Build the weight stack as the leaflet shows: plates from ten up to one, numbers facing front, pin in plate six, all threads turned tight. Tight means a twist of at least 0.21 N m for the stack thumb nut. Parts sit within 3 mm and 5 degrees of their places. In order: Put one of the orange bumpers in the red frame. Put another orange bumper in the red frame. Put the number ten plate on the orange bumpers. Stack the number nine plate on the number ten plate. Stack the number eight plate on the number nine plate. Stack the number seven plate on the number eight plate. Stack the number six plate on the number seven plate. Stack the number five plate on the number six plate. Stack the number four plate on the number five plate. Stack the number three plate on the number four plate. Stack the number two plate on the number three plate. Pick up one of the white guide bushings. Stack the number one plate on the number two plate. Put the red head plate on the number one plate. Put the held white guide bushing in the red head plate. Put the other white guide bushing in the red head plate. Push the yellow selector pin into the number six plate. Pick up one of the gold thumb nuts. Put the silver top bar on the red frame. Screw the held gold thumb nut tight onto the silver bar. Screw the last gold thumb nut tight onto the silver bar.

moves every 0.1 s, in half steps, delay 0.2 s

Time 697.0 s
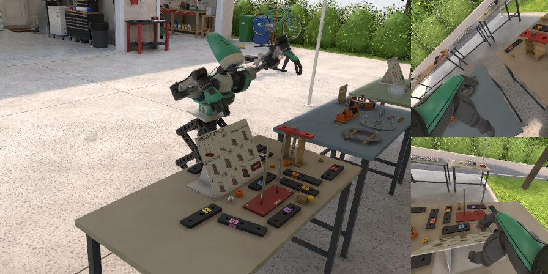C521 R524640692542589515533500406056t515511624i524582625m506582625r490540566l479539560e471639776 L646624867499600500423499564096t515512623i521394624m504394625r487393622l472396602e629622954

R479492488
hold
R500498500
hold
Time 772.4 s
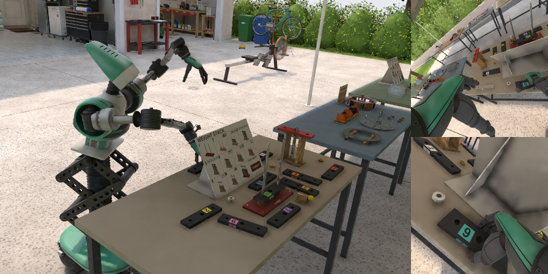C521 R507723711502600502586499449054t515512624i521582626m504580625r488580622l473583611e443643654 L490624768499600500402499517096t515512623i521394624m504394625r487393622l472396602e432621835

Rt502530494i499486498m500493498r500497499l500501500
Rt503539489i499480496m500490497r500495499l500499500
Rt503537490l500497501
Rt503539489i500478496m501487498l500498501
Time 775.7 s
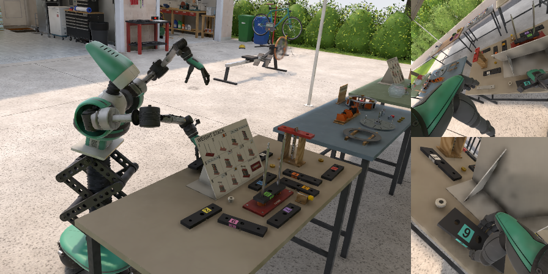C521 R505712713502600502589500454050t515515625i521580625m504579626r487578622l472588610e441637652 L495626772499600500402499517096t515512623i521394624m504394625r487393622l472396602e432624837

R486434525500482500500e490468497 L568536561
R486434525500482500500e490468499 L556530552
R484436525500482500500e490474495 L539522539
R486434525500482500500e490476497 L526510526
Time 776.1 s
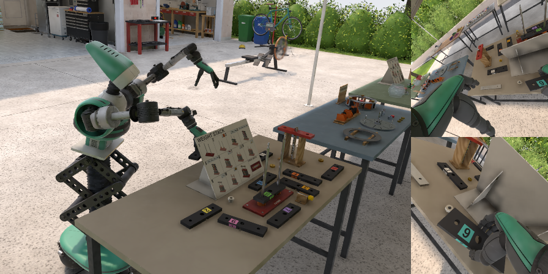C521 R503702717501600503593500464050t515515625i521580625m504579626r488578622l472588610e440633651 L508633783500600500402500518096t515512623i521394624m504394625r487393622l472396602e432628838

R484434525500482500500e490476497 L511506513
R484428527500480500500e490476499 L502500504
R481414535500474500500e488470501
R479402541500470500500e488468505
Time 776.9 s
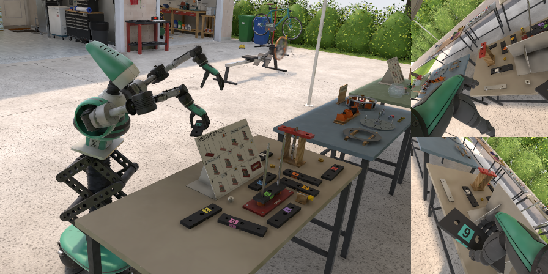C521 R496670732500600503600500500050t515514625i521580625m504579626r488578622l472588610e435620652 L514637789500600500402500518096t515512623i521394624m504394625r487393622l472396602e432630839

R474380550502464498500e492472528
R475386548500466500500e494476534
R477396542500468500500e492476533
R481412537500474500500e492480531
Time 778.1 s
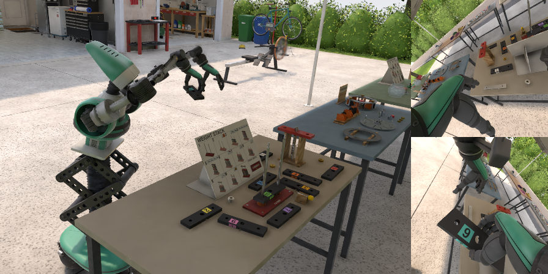C521 R488632750499600503591500542050t515514625i521580625m504579626r488578622l472588610e433612664 L514637789500600500402500518096t515512623i521394624m504394625r487393622l472396602e433630839

L496496500
R496490500 L494496500
hold
hold
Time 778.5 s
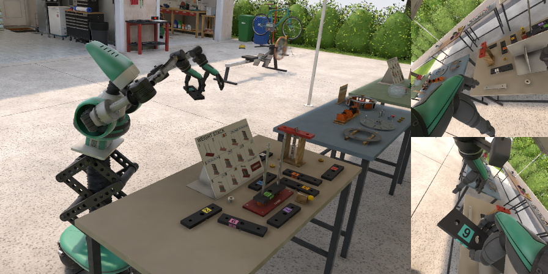C521 R488632749499600503591499542050t515514625i521580625m504579626r488578622l472588610e433612664 L514636789500600500402500518096t515512623i521394624m504394625r487393622l472396602e432630839

hold
hold
B499498501
B497495502
B495491503
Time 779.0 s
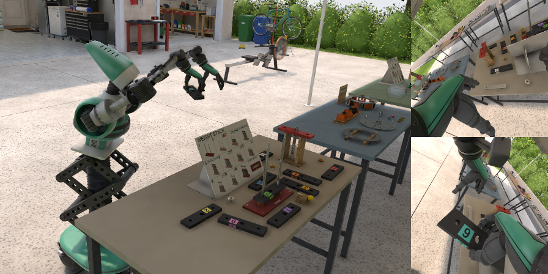C521 R488631750499600503591499542050t515514625i521580625m504579626r488578622l472588610e433612664 L514636789500600500402500518096t515512623i521394624m504394625r487393622l472396602e432630839

B493488505
B491484506
B489480508
R496492498 B487477509
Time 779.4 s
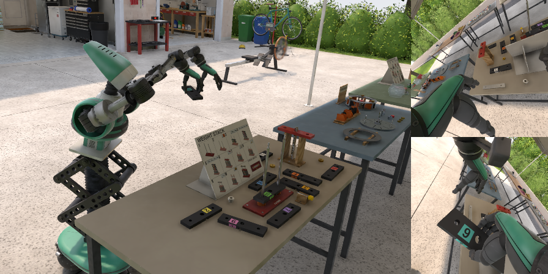C521 R485631748499600503590499543050t515514625i521580625m504579626r488578622l472588610e431612661 L511636787500600500401500517096t515512623i521394624m504394625r487393622l472396602e429630837

B485473511
B483470511
B482467513
B480464514
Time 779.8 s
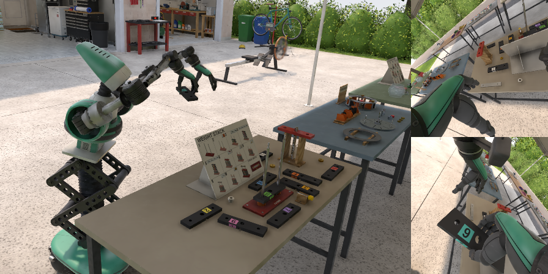C521 R477632742499600503589499546050t515514625i521580625m504579626r488578622l472588610e426612655 L502637782500600500401500515096t515512623i521394624m504394625r487393622l472396602e420630830

B479461515
B477458516
B476455518
B474452519
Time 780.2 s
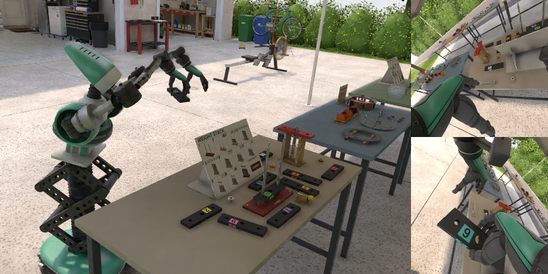C521 R465632732499600503587499550050t515514625i521580625m504579626r488578622l472588610e417612641 L487636773500600500400500510096t515512623i521394624m504394625r487393622l472396602e402630816

Rt501539488m500486495r500495500 B473450519
B471449520
B471447521
B470445521
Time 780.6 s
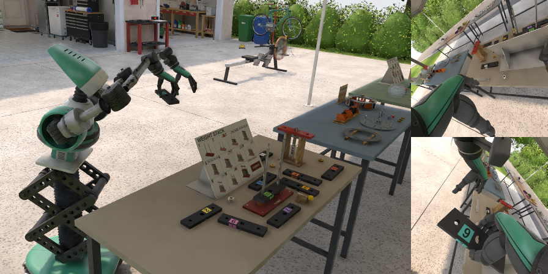C521 R452632721499600503584499554050t515514625i521580625m504579625r488578622l472588610e410612630 L473636763500600500400500505096t515512623i521394624m504394625r487393622l472396602e388630804

B470443522
B468442522
B468441523
Rr501494499 B467440523
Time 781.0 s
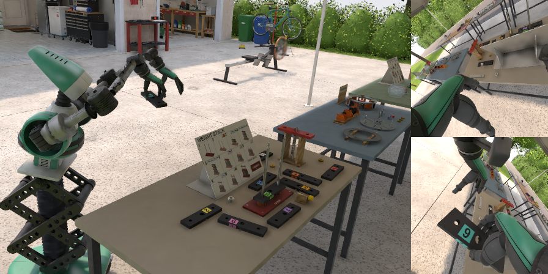C521 R435632704499600503580499559050t515514625i521580625m503579625r488578622l472588610e398612609 L452636748500600500400500498096t515512623i521394624m504394625r487393622l472396602e362630780

B468440524
B467440523
B468440523
B467439523
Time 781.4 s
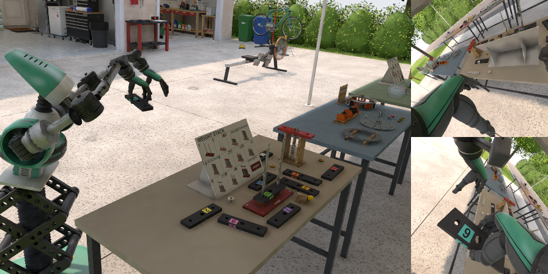C521 R421631689499600503577499564050t515514625i521580625m503579625r488578622l472588610e391612594 L436636734500600500400500492096t515512623i521394624m504394625r487393622l472396602e347630764

B468440524
B468440523
B469442523
B469442522
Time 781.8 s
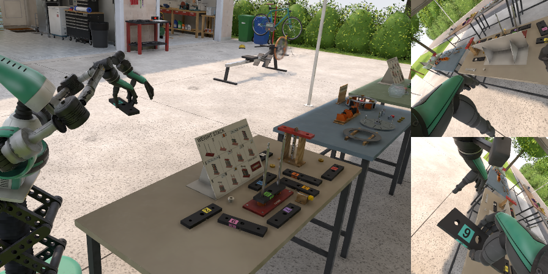C521 R406631670499600503572499569050t515514625i521580625m503579625r488578622l472588610e382612574 L418636716500600500401500486096t515512623i521394624m504394625r487393622l472396602e328630740

B469444522
B470445521
B471448520
B473449520
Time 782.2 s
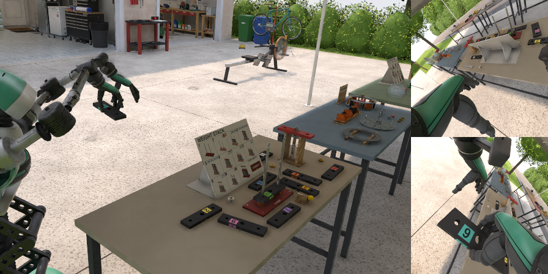C521 R394632652498600502568499573050t515514625i521580625m503579625r488578622l472588610e376612554 L403636699500600500402500480096t515512623i521394624m504394625r487393622l472396602e311630717

B474452519
B475454518
B476457517
B477459516
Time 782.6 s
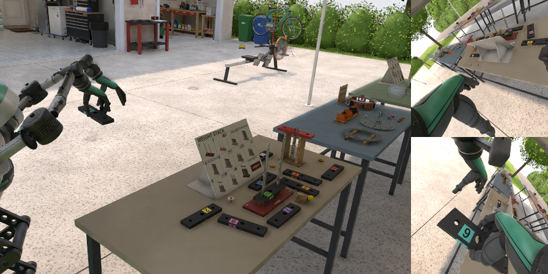C521 R383632634498600502563499577050t515514625i521580625m503579625r488578622l472588610e370612532 L389636680500600500403500474096t515512623i521394624m504394625r487393622l472396602e294630690

B479462515
B480465513
B482468512
B484471511
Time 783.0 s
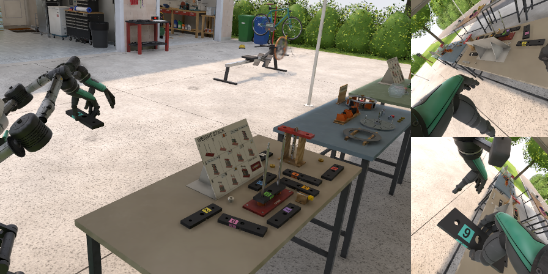C521 R376631622498600502560499580050t515514625i521580625m503579625r488578622l472588610e368612522 L381636669500600500405500470096t515512623i521394624m504394625r487393622l472396602e286630677

B487475510
B488478509
B490482507
B492485506
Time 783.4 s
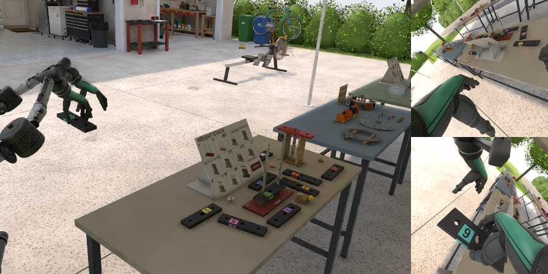C521 R371631611498600502558499582050t515514625i521580625m503579625r488578622l472588610e366612509 L374636658500600500406500467096t515512623i521394624m504394625r487393622l472396602e278630661

B494490504
B496493503
hold
B499498501
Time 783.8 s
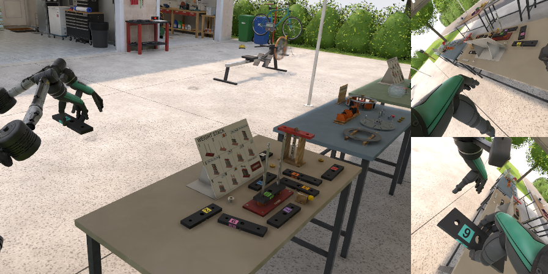C521 R369631607498600502557499582050t515514625i521580625m503579625r488578622l472588610e365612506 L372636654500600500406500466096t515512623i521394624m504394625r487393622l472396602e276630657

B500496502
B500492505
B500488507
B500484509
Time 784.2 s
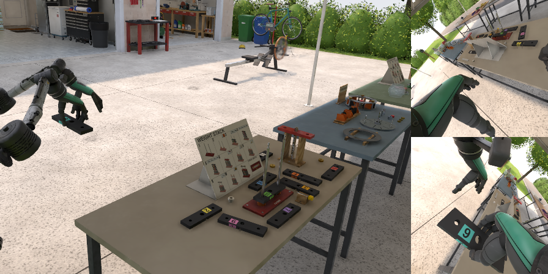C521 R369632607498600502556499583050t515514625i521580625m503579625r488578622l472588610e366612504 L371637654500600499406500465096t515512623i521394624m504394625r487393622l472396602e275630654

B501481511
B501477514
B500474516
B500470518
